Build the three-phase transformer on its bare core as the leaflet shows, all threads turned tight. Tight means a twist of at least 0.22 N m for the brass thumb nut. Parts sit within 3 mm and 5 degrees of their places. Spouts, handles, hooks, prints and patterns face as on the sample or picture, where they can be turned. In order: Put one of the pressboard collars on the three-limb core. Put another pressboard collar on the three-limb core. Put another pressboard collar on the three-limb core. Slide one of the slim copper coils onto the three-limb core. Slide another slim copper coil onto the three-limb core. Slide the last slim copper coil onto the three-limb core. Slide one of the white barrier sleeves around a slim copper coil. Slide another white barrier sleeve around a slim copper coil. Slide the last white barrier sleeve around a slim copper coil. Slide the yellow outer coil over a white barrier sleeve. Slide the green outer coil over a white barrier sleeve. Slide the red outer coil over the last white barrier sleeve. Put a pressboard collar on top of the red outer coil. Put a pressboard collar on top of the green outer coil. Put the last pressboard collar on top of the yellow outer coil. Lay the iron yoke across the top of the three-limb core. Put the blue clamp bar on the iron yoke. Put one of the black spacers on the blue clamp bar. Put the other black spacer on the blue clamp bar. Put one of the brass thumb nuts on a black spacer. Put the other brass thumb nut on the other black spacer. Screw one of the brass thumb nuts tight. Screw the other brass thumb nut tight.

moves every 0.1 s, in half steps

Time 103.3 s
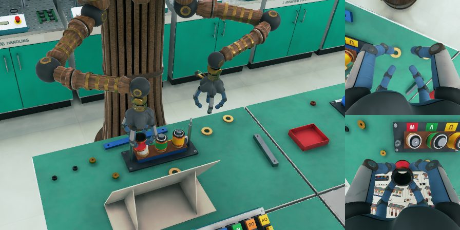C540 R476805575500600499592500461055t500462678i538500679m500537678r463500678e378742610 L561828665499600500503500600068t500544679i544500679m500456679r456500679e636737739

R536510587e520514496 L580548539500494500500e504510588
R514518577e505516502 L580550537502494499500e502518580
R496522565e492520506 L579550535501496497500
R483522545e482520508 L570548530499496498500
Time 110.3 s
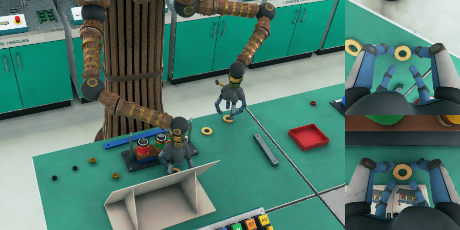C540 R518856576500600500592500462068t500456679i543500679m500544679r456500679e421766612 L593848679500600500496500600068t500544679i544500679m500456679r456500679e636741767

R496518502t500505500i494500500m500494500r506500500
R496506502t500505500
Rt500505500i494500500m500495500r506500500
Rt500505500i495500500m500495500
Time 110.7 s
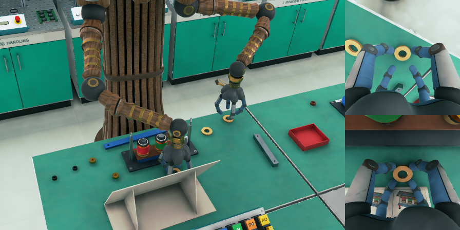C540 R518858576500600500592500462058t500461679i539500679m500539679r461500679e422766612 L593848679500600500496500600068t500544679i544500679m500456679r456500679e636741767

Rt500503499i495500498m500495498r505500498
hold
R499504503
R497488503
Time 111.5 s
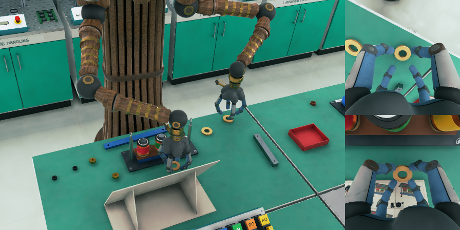C540 R516847577500600500592500462054t500463678i537500678m500537678r464499678e418761610 L593848679500600500496500600068t500544679i544500679m500456679r456500679e636740767

R463410521e459460487
R452414525e449464489
R444422531e447468493
R435432535e437472497
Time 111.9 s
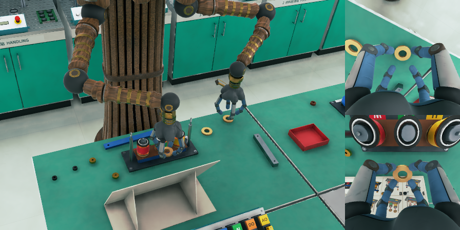C540 R505826583500600499592499462054t500463678i537500678m500537678r464500678e405753608 L593848679500600500496500600068t500544679i544500679m500456679r456500679e636741767

R428440540
R421456543
R417470545
R422488545e426498515
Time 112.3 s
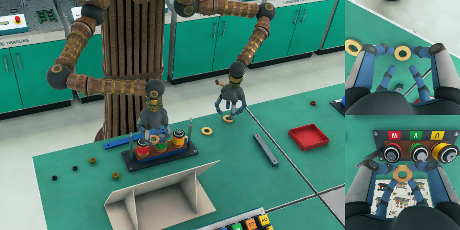C540 R489818592501600499592499462054t500463678i537500678m500537678r463499678e387750609 L593848679500600500496500600068t500544679i544500679m500456679r456500679e636741767

R428502540
R446512530
R463514521
R483508512
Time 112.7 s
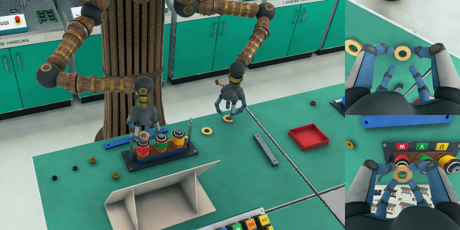C540 R479820598500600500592499462054t500463678i537500678m500537678r464499678e375752613 L593848679500600500496500600068t500544679i544500679m500456679r456500679e636741767

hold
hold
hold
R496512500 L498522501
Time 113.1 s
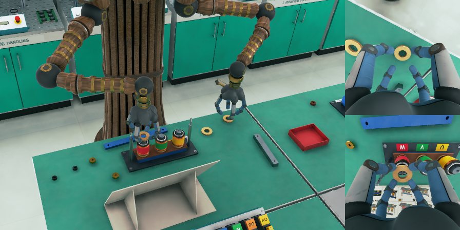C540 R479820598500600500592500462054t500463678i537500678m500537678r464499678e375752613 L593849679500600500496500600068t500544679i544500679m500456679r456500679e636741767

R496524500 L500546500
R498524501 L500548500e496538491
R499518503 L499536503t500497500i497500500m500503500r503500500
R497516503 L499520503t500494500i495500500m500505500r505500500
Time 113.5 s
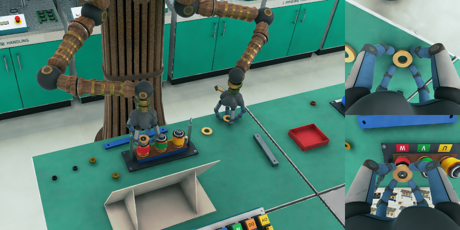C540 R479826598500600500592500462054t500463678i537500678m500537678r463499678e375755613 L593858679500600500496500600065t500542679i542500679m500457679r458500679e635747766

R496514502 L498506501i495500500m500505500
R498510501 Lt500495500i495500500m500505500r505500500
R498504501t500502499i497499499 Lt500495500i495500500m500505500r505500500
Lt500498500i498500500m500502500r502500500
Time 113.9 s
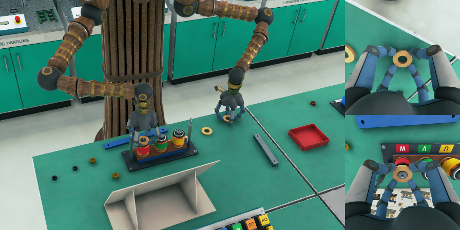C540 R478828598500600500592500462054t500463678i537500678m500537678r463500678e375756614 L593858679500600500496500600055t500537679i537500679m500463679r463500679e635747765

Lt500497499i496500499m500504499r504500499
Rm500498499r503500499 L498502501i496500498r504500498
Rt500501500i499500500m500499500r501500500 L496486502498502501500t500496499i495500499m500505499r505500499
R498494501t500499500i501500500m500501500r499500500 L491462500500504500500i496500499
R496478502t500498500i501500500r498500500 L474438492500508500500e506470484
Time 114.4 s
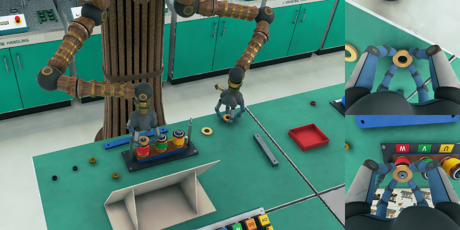C540 R479827598500600500592500462055t500463678i538500679m500537678r463500679e375756614 L593855679500600500497500600053t500536679i536500679m500463679r463500679e636744765

R496456502t500501500i499500500m500499500r501500500 L455426483500512500500
R493430499t500503500i495500499m500495499r505500499e500458491 L436426473500512500500
R488412499e496446491 L422432467500510500500
R475410493t500501501i499500501m500500501r501500501 L413440462500510500500
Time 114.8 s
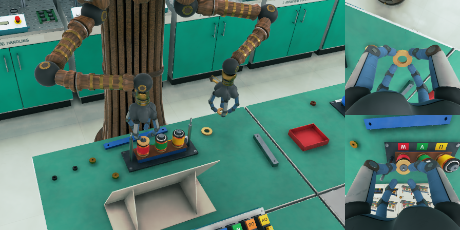C540 R477813597500600500592500462050t500464678i534500678m500534678r466500678e374748612 L580839673500600500506500600053t500536679i536500679m500463679r464500679e637738755

R465420489t500505501i496500501m500496501r504500501 L411446461500510500500
R450438485m500497501 L407452458500510500500e490500393
R439458481t500506500i495500500m500495500r505500500 L406458454500510500500e488506392
R423482475t500506500i494500500m500495500r505500500 L406462454500508500500e478506385
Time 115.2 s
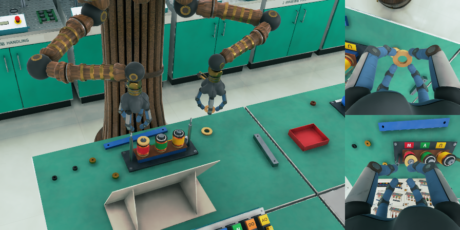C540 R468800594500600500592500462042t500470679i531500679m500531679r469500679e366741615 L561829663500600500513500599053t500536679i536500679m500463679r464500679e635737733

R410500470t500502499i498500499m500498499r502500499 L407464451500508500500
R403516468t500504498i494500498m500494498r505500498e427504538 L406468450501508502500
R403530468t500501500i498500500m500498500r502500500 L407470447501508502500
R405538467t500502499i497500499m500498499r502500499 L409472446498508501500
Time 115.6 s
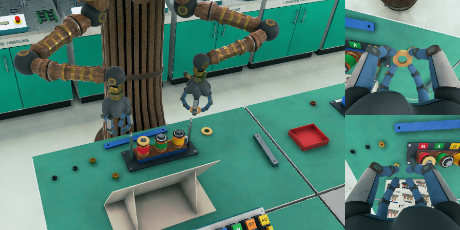C540 R450802588500600500592500462033t500474678i526500678m500527678r473500678e350742623 L543823654500600501518499598053t500536679i536500679m500463679r464500679e627736707

R408544468t500502499i498500499m500498499r502500499 L410476444498508501500
R411548471t500499501i501500501m500500501r500500501e450520541 L411482441498508501500
R413550471e455518542 L414484437498508501500e433508403
R414552472t500499501e460522539 L416488434498510501500
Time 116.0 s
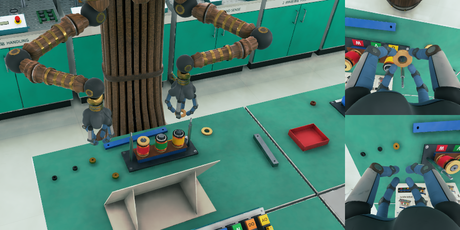C540 R428813579501600500592500462033t500474679i526500679m500526679r474500679e338747633 L521818639501600500525500597053t500536679i536500679m500463679r464500679e614735684

R416556473e466526537 L422494432501510502500
R415556472e470524535 L428498425499510503500
R415556472e475524533 L434506420498510501500
R419556474e477524532 L449514418498510501500
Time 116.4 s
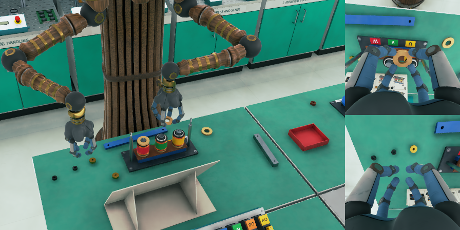C540 R409826573501600501592500462033t500474679i527500679m500527679r474500679e330753642 L504818622500600501532499595053t500536679i536500679m500463679r464500679e597737667

R419556474e482522528 L463520420498510501500
R419558474e486522523 L483522437496508502500
R420556472e491522519 L498518460496506502500
R423552475e494522516 L505510482
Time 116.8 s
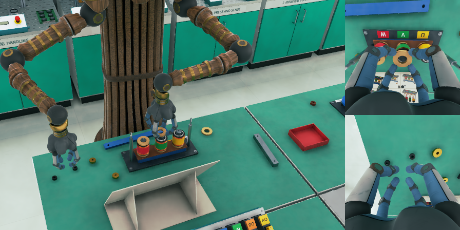C540 R391840566501600501592500462033t500474679i527500679m500527679r474500679e326757648 L499822608500600501538499593053t500536679i536500679m500463679r464500679e588739660

R429546479e497520512 L505502496
R447536484e501516506
R465522489
R482508495
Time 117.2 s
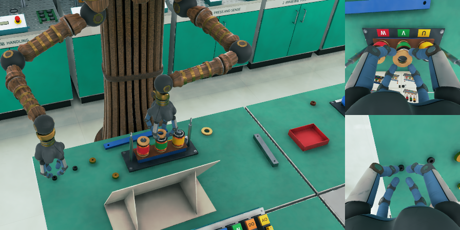C540 R378848562501600501592500462033t500474679i527500679m500527679r474500679e325761651 L499823607500600500538500592053t500536679i536500679m500463679r464500679e588739660

R496500500
hold
hold
hold
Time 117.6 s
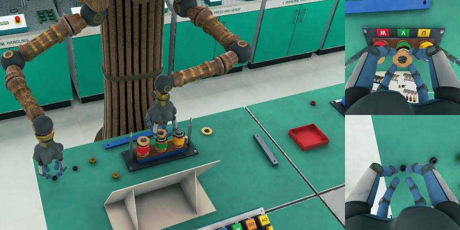C540 R377849562500600500592500462033t500474679i527500679m500527679r474500679e325761651 L499823607500600500538500592053t500536679i536500679m500463679r464500679e588739661

hold
R503496503 L503498503
R506496504 L504498505
hold
hold
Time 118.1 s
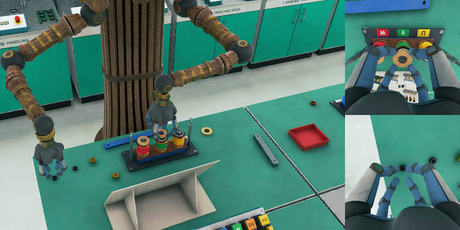C540 R378848562500600500592500462033t500474679i527500679m500527679r474500679e325761651 L499823607500600500538500592053t500536679i536500679m500463679r464500679e589739661

hold
L503506503
L505512502
L504514500
L503514501
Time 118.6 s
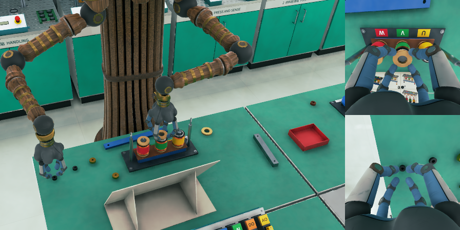C540 R378848562500600500592500462033t500474679i527500679m500527679r474500679e325761651 L500824607500600500538500592053t500536679i536500679m500463679r464500679e589741661

L502514504
L500512504
hold
L501500502
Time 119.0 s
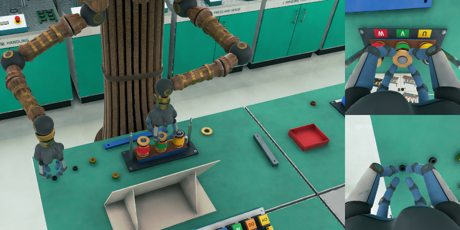C540 R378848562500600500592500462033t500474679i527500679m500527679r474500679e325761651 L500827607500600500538500592053t500536679i536500679m500463679r464500679e589742661

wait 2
Lt500498499i497500499m500504498r504500498
Lt500499500i499500500m500501500r501500500
Lt500501500i501500500m500499500r499500500
Lt500501500i501500500m500498500r498500500
Lt500502500i502500500m500498500r498500500
Lt500503500i503500500m500497500r497500500
Lt500506500i506500500m500494500r494500500
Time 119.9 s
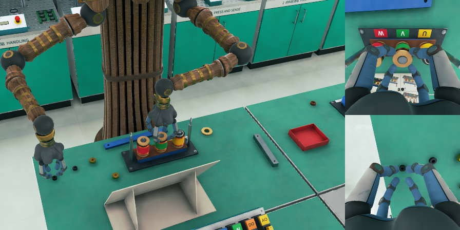C540 R378848562500600500592500462033t500474679i527500679m500527679r474500679e325761651 L500828607500600500538500592060t500540679i539500679m500460679r460500679e588742661

Lt500508500i508500500m500492500r492500500
Lm500494500
Lt500503500
Lr499500500
hold
L502496504
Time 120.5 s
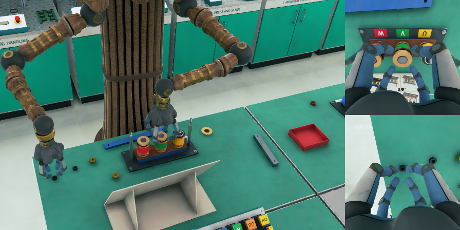C540 R378848562500600500592500462033t500474679i527500679m500527679r474500679e325761651 L500827607500600500538500592073t500547679i547500679m500454679r453500679e588742661

L502482504
L502466505t500497500i497500500m500503500r503500500
L510454518t500496498i495500498m500506498r505500498
L518448536t500498500i498500500m500502500r502500500
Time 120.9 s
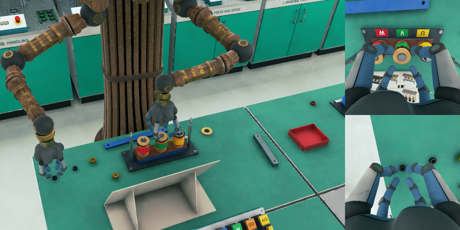C540 R378848562500600500592500462033t500474679i527500679m500527679r474500679e325761651 L501821608500600500538500592068t500544679i544500679m500456679r456500679e590738662

L531446556
L542450576
L552462584
L559476585e563492560
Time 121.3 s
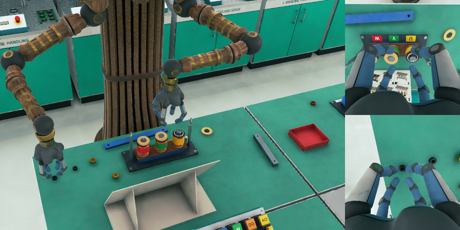C540 R378848562500600500592500462033t500474679i527500679m500527679r474500679e325761651 L509811623500600499538501592068t500544679i544500679m500456679r456500679e602732671

L566490580e561500565
L571504578e563506573
L575520572
L576532565
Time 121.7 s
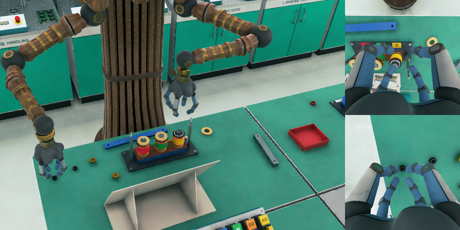C540 R378849562500600500592500462033t500474679i527500679m500527679r474500679e325761651 L524812639500600499538501592068t500544679i544500679m500456679r456500679e617733688

L577544556
L577554547
L575562537
L574568529
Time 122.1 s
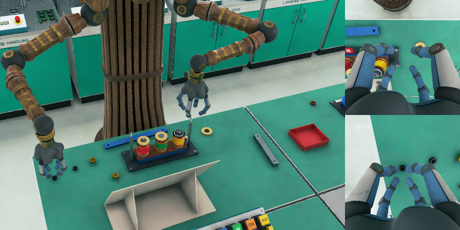C540 R378848562500600500592500462033t500474679i527500679m500527679r474500679e325761651 L541823649499600500538500592068t500544679i544500679m500456679r456500679e627737706

L572574519e524534564
L567576514e514538553
L560574508499500498500e510536544
L554568505
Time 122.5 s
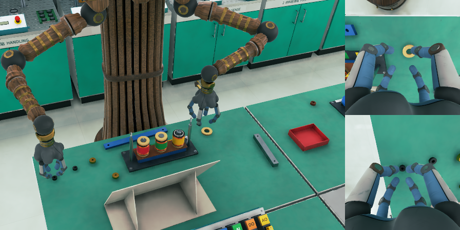C540 R378848562500600500592500462033t500474679i527500679m500527679r474500679e325761651 L555840652499600500538500592068t500544679i544500679m500456679r456500679e631744719

L540552502
L527534501
L513516501
hold
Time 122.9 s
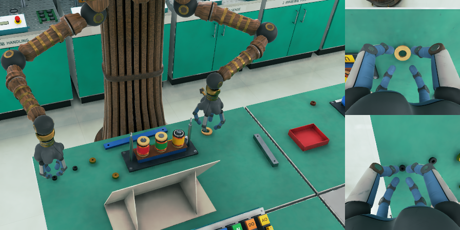C540 R378848562500600500592500462033t500474679i527500679m500527679r474500679e325761651 L562849652500600500538500592068t500544679i544500679m500456679r456500679e632747723

hold
hold
hold
L501524502
L501546502
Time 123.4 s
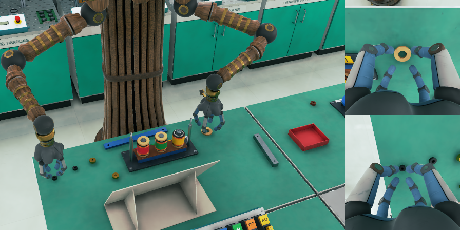C540 R378848562500600500592500462033t500474679i527500679m500527679r474500679e325761651 L562852652500600500538500592068t500544679i544500679m500456679r456500679e632748723

L501548502e492536497
L501536502t500496500i497500500m500503500r503500500
L502522504t500494500i494500500m500506500r506500500
Lt500494500
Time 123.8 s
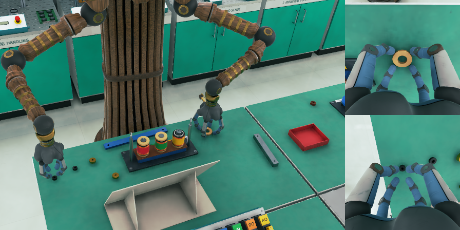C540 R378848562500600500592500462033t500474679i527500679m500527679r474500679e325761651 L562858652500600500538500592063t500541679i542500679m500458679r458500679e630753722

Lt500494500i495500500m500506500r505500500
Li495500500m500505500r505500500
Lt500497499i495500499m500505499r505500499
L501508502t500497498i496500498m500505498r504500498
L501504502
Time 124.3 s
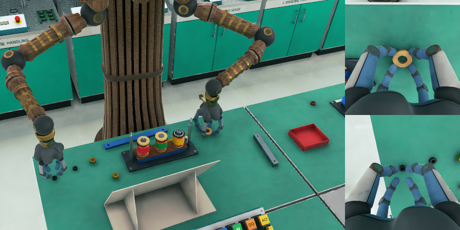C540 R378848562500600500592500462033t500474679i527500679m500527679r474500679e325761651 L562858652500600500538500592053t500537678i537500678m500463679r464500679e630753722

L501486502t500497499
L499460503
L496428500e507460497
L492408497e506454493
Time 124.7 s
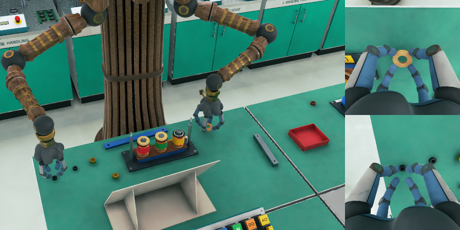C540 R378848562500600500592500462033t500474679i527500679m500527679r474500679e325761651 L561847651500600500538500592053t500536679i537500678m500463679r464500678e631748723

L487398490e504446485
L480396485e500444474
L472398477e492450462
L467400471
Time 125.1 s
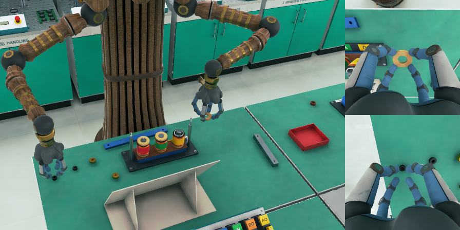C540 R378848562500600500592500462033t500474679i527500679m500527679r474500679e325761651 L556825647500600500538500592053t500536679i537500678m500463679r464500678e632737718

L461406465
L452412460
L445420454
L438430449
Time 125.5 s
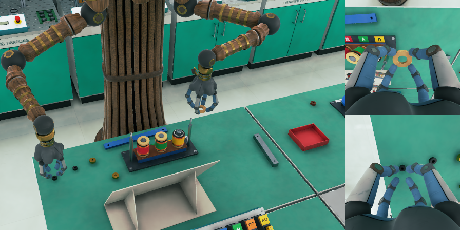C540 R378848562500600500592500462033t500474679i527500679m500527679r474500679e325761651 L545807637500600500538500592053t500536679i537500678m500463679r464500678e627726705

L434446444
L432460440
L434484444
L440504448
